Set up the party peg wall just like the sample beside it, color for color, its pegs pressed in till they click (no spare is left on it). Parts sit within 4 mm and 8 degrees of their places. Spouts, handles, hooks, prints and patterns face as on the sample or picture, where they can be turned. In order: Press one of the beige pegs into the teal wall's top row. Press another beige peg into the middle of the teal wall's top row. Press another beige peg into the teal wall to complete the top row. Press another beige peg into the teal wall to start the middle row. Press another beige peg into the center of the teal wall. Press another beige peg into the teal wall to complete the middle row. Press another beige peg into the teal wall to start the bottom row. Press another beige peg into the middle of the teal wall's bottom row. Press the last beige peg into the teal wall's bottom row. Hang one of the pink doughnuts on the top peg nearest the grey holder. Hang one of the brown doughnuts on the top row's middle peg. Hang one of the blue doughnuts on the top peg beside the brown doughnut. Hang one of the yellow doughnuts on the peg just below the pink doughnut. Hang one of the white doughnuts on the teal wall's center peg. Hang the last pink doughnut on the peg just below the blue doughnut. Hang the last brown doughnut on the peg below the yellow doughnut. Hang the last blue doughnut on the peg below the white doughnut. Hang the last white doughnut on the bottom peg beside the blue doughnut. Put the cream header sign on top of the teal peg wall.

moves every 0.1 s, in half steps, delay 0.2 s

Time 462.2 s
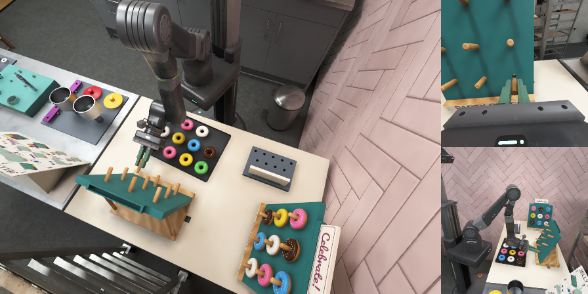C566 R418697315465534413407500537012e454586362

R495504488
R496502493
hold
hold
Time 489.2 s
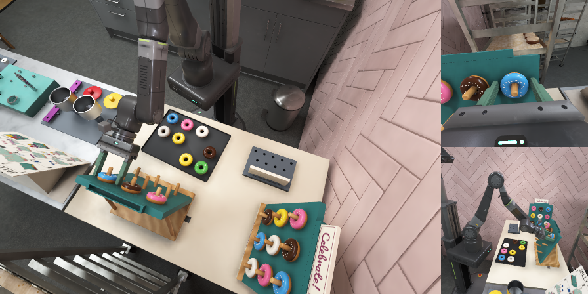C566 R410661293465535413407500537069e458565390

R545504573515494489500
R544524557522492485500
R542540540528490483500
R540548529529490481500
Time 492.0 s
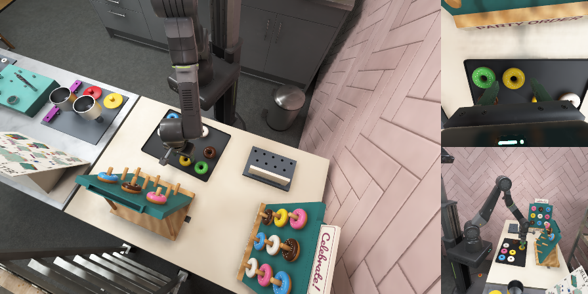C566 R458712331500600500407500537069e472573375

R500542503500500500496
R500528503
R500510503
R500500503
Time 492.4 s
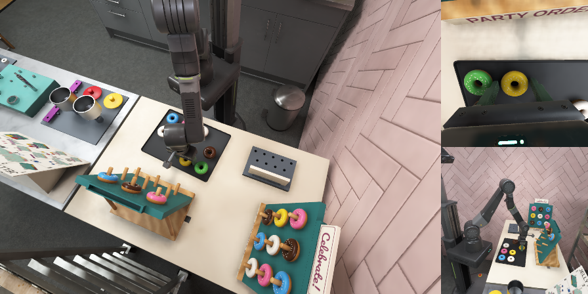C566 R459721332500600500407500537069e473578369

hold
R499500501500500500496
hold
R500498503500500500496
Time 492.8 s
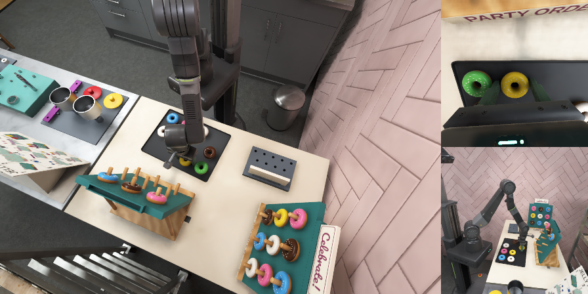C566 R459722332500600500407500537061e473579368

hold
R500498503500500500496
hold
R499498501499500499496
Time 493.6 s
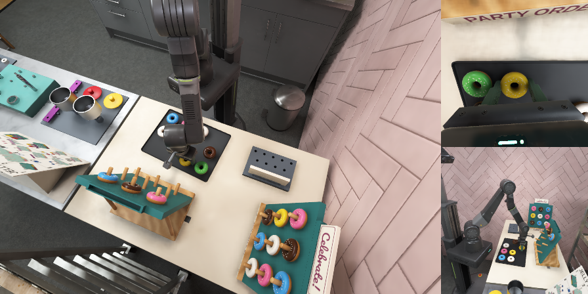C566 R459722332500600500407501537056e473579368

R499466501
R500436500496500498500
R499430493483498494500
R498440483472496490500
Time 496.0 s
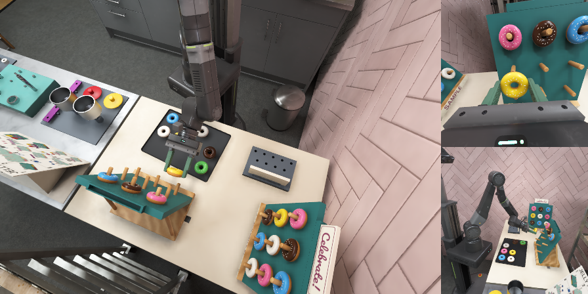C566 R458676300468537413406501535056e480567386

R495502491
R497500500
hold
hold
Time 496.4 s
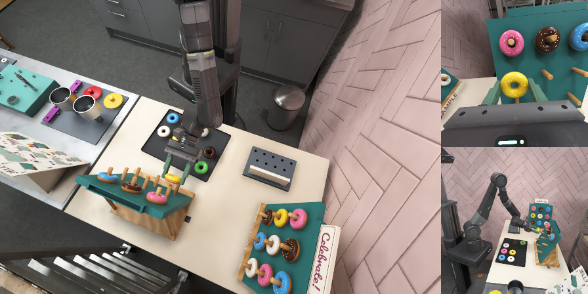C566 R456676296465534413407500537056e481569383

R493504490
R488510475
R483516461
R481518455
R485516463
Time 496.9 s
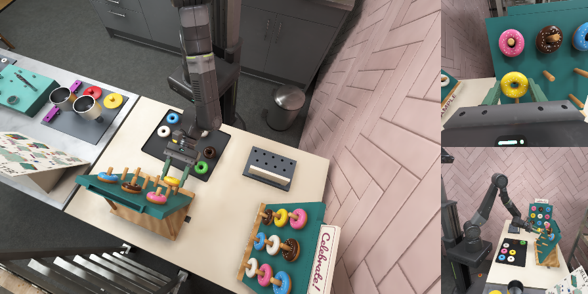C566 R455677293465534413407500537056e480570380

R488510475500500500513
R493504490
hold
R500498503
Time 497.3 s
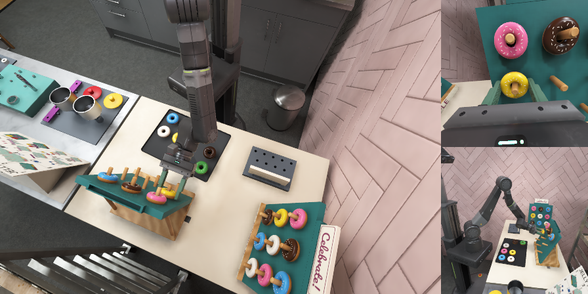C566 R452681284465534413407500537056e479575373

hold
hold
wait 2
R510488532
R519478562501500499500
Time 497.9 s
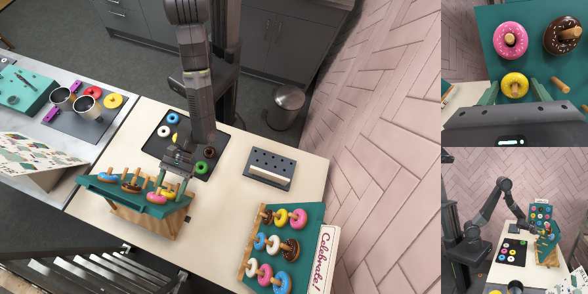C566 R452681284465534413407500537069e478575373

R515482584504496496500
R502498593510492491500
R485516593518490487500
R469532588525488485500
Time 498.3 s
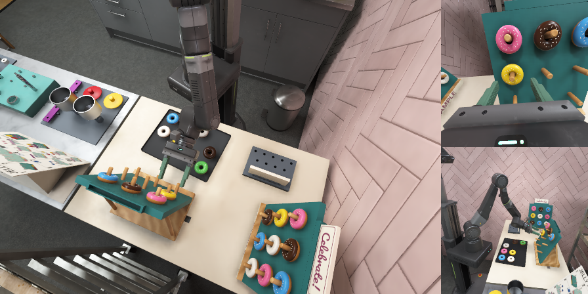C566 R455678298468537413406501535069e480570381

R462540583529488484500
R463540578532492484500
R466536575532494484500
R470532571533496486500
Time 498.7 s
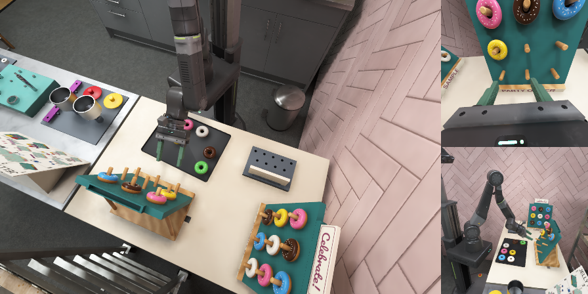C566 R449686317481557420404506528069e473564390

R474530567535500487500
R477526564533502489500
R480524564533502489500
R482522563533502489500
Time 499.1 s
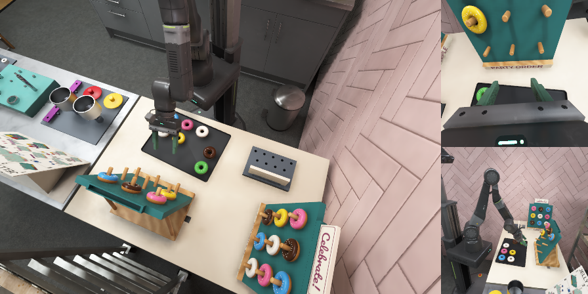C566 R443693332489577437404510528069e467561397

R479522563535502487500
R479522563536502489500
R479520563536502492500
R477522564536502494500
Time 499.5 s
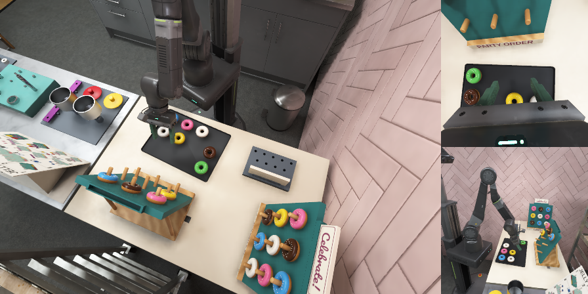C566 R439698346497591459406511532069e463559401

R476526563534502496500
R476530560536502497500
R479536551531502499500
R486540540524502502500
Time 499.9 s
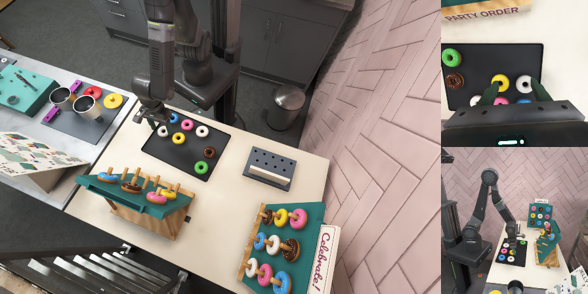C566 R434703360501599485407506536069e459560400

R491534522513502502500
R497524508
R497512503
hold
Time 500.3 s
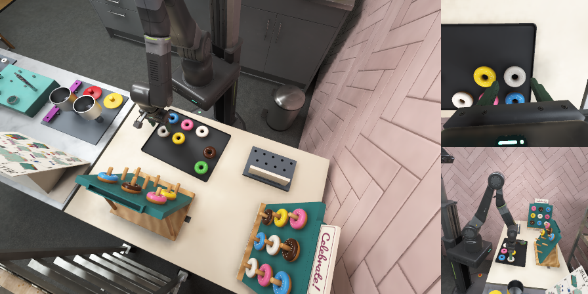C566 R431711367501600499407501537069e455565390

R501500501
hold
hold
hold
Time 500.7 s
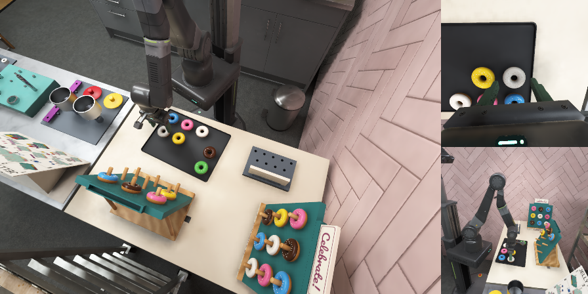C566 R431712367500600499407501537069e454566388

hold
R500514500501500501500
R501532499
R501538499503498500500
R501536501501500499496
R500524503500500500500
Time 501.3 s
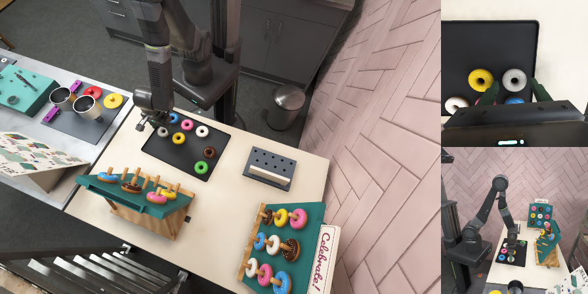C566 R431717367500600500407500537069e453569384

R500510503
hold
R501500501500500500496
hold
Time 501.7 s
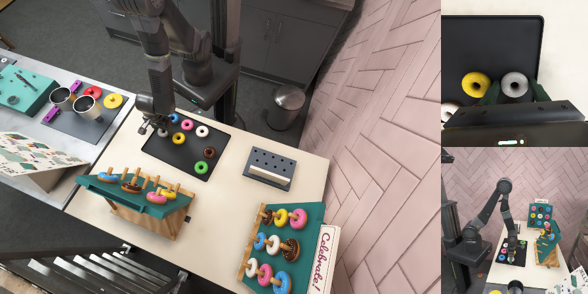C566 R431721367500600501407500537065e451573378

R499498501500500500496
R499498501
R501500501499500501496
R501500501
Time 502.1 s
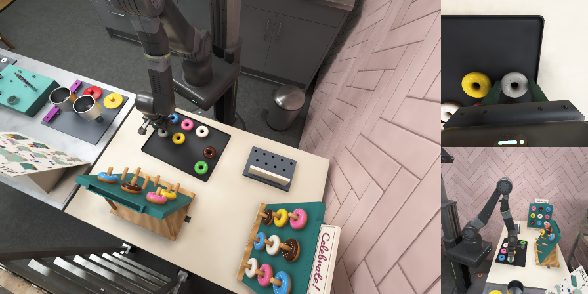C566 R431721367500600501407500537057e451573378

R500500503500500500496
hold
hold
hold
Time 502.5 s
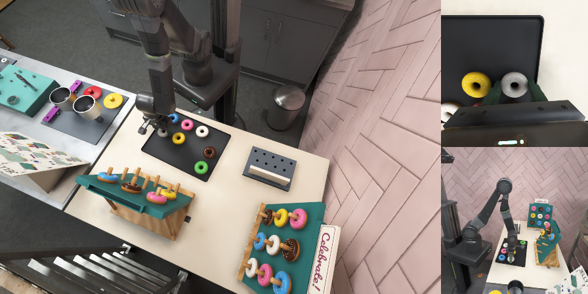C566 R431721367500600501407500537056e452573378

hold
R500500500
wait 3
R500468500
R502434496494500500500
R509426478482500501500
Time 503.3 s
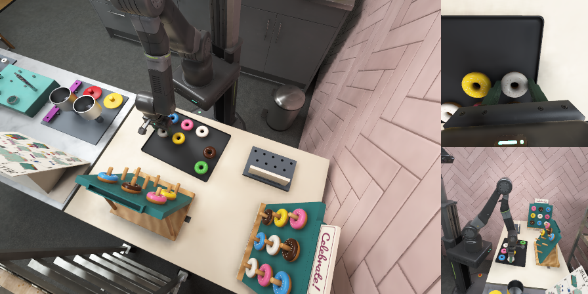C566 R431720367500600501407499537056e452573378

R513436458470500503500
R512450445466498504500
R511460444462498505500
R507466445461498508500
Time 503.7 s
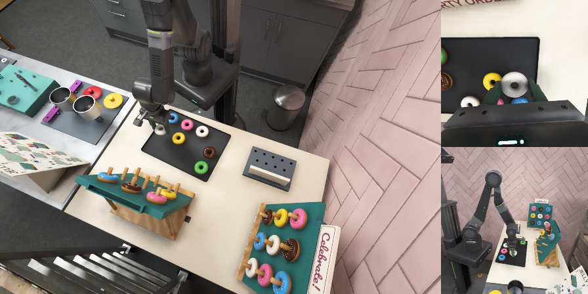C566 R433706360498599485407504536056e457563394

R505468446464498511500
R505468446464498511500
R505468446464498511500
R505468449464498511500
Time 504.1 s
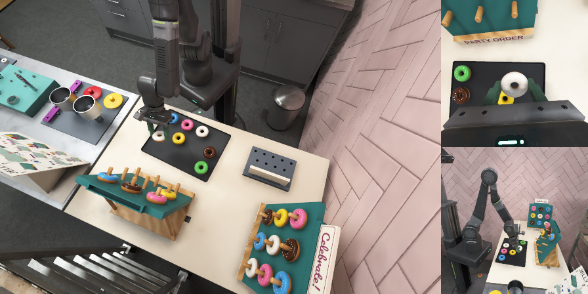C566 R434698347492590458406507533056e461560400

R505466449465498513500
R507462445465498513500
R507460442465500513500
R510458442464504514500
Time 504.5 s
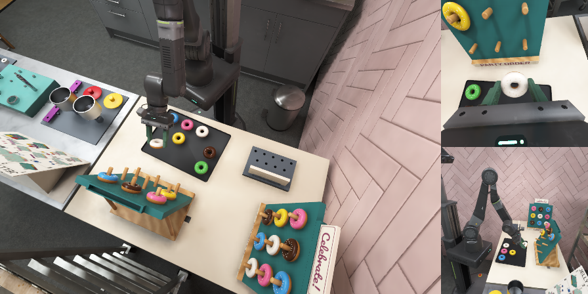C566 R435691335485575435405506530056e464560400

R511456441465506515500
R511454438468508516500
R510456434468508516500
R507466431472508514500
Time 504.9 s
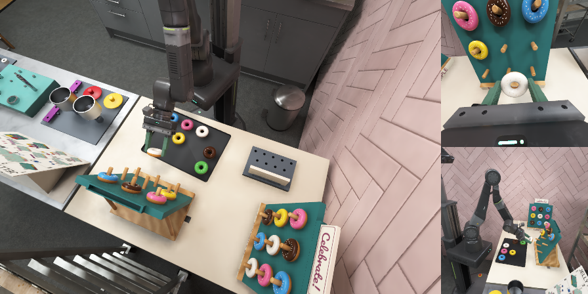C566 R437682322475553419405503532056e467562395

R503478435478508512500
R496490452
R493500471497502503500
R493500490499500501500
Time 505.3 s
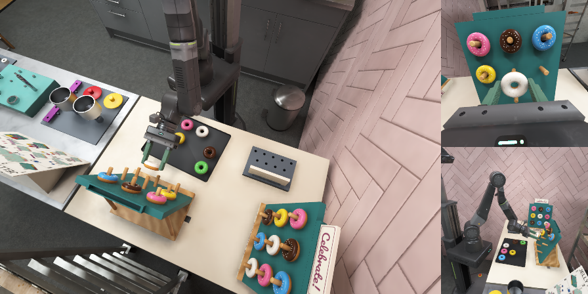C566 R438675307465535413407500537056e471566387

hold
hold
hold
R496504490
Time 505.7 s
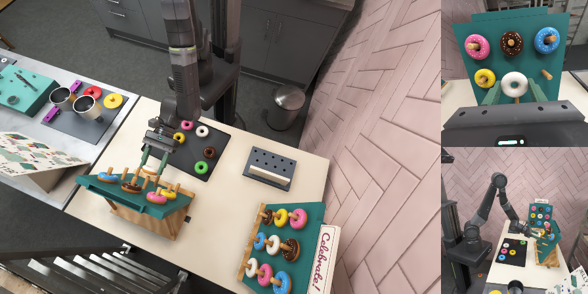C566 R437676304465534413407500537056e471567384

R490510477
R485516463
R481518455
R483516461
R488510475500500500512
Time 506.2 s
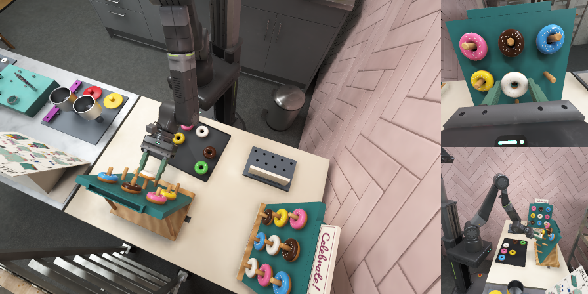C566 R435678299465534413407500537056e470570380

R496504490
R499500499
hold
hold
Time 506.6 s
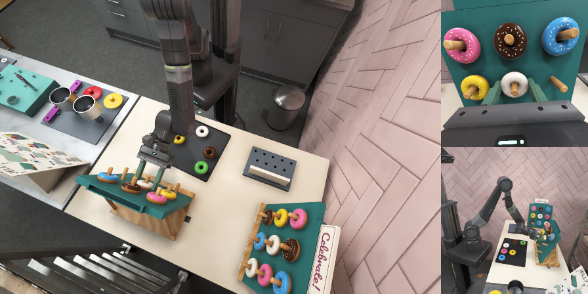C566 R432681292465534413407500537056e468574374

hold
hold
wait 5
R510486532
R521478562501500499500
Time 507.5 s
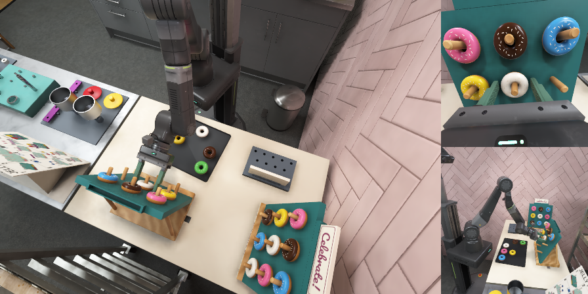C566 R432681292465534413407500537068e468574374

R529482585506496495500
R527496595512494489500
R520514593519490485500
R516530586525488483500
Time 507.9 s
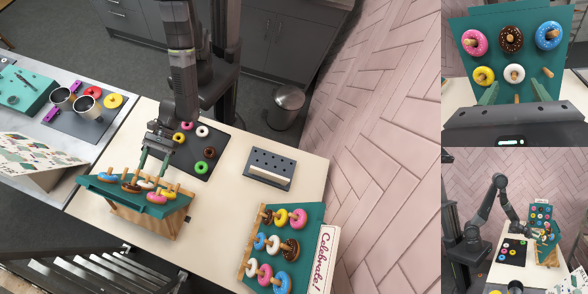C566 R437678306468538413406501535068e470568383

R512536578529488481500
R512536573529490481500
R517536572530492483500
R518536570532494484500
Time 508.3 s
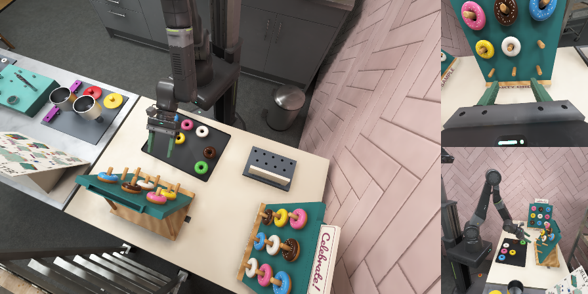C566 R441684325481558420404508528068e469562394

R518532567533496486500
R521530567535498487500
R523526566535500487500
R523526566536500489500
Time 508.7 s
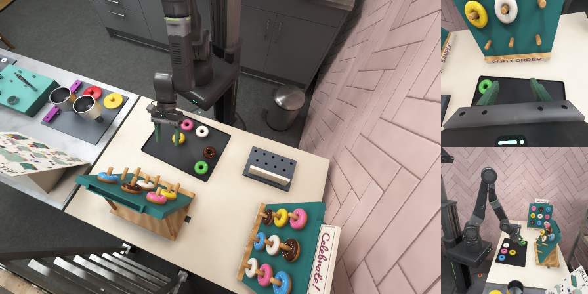C566 R445692340492577437405512527068e468559401

R523524563534500490500
R523522563536502492500
R523520563536502494500
R521520562536502494500
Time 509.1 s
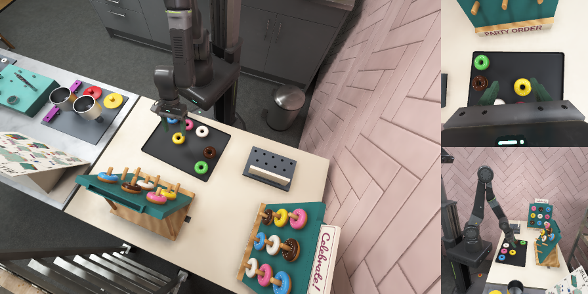C566 R451698354499591459406513531068e468558406

R520526563534502496500
R517530560534502499500
R515536552531502501500
R510540540524502502500
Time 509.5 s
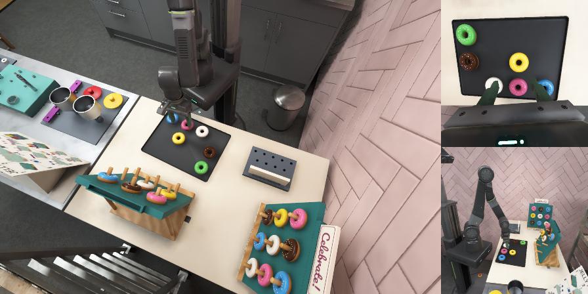C566 R455703368501599485407507536068e470558406

R503536524514502501500
R497526508506500500500
R496512501
hold
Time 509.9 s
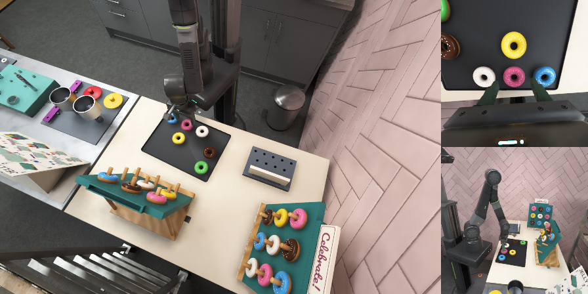C566 R457711376500600500407500537068e472562394

hold
R501520501
R504540502497500500500
R503544500
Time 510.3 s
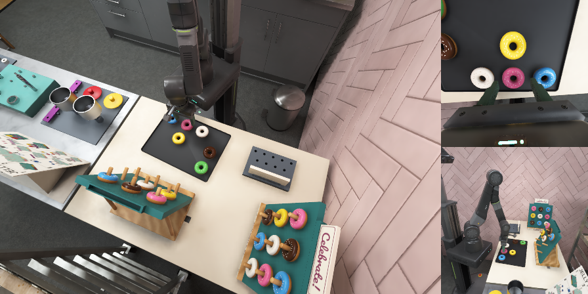C566 R457712375500600500407500537068e472563391

R500536500500500500496
R499524501
R499510501
R500502503500500500496
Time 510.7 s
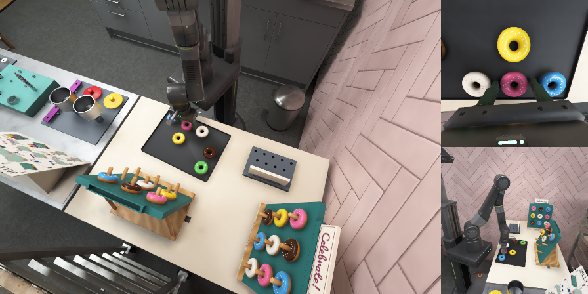C566 R457721375500600500407500537068e473571378

hold
R499500501499500501496
hold
R501498501500500500496
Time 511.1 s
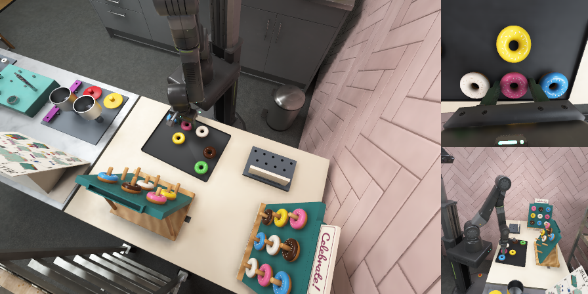C566 R457722375500600500407500537057e473572376

hold
hold
R499500501
hold
hold
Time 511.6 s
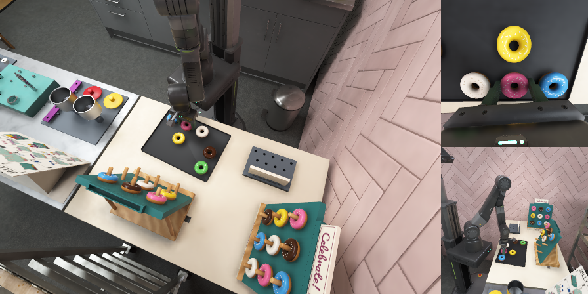C566 R457722375500600500407500537057e474572376

hold
R499466501499500499500
R496432496496500498500
R487424477483500499500
R475434455470498500500
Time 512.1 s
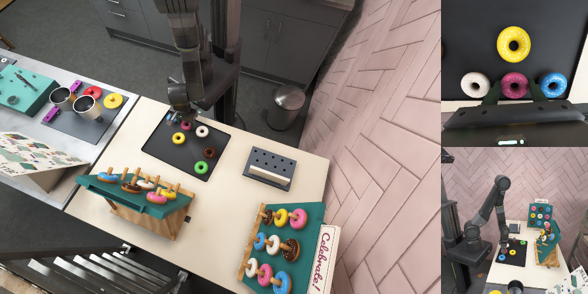C566 R457719375500600499407500537057e473570380

R464448443464498503500
R459458440463498504500
R459464440463498507500
R457466442463500510500
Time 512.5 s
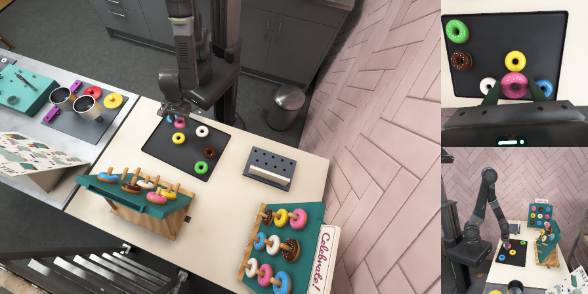C566 R452705367500598480407507535057e469559401

R459466443464500511500
R458466446464500511500
R456466446465502513500
R456464443465502513500
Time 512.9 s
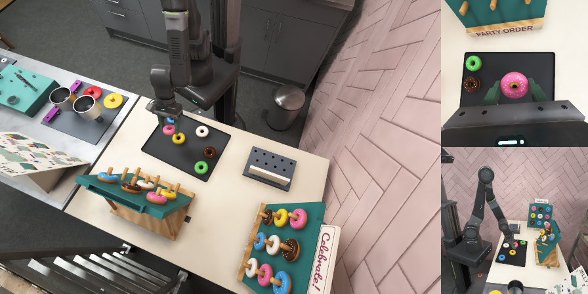C566 R443697353494589454406510532057e466558405

R457460442465502515500
R460460442465504515500
R461460443467506517500
R463458442468506518500
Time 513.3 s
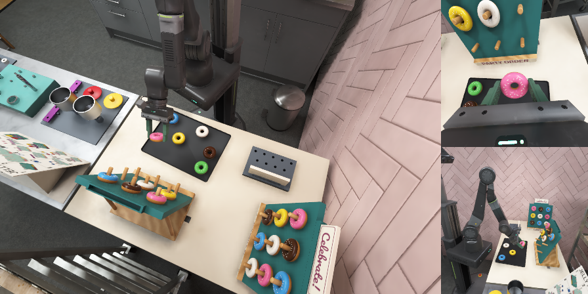C566 R433689340485573433405509530057e463559403

R462458437468506518500
R462460435468508518500
R463470433474508516500
R469480436480506513500
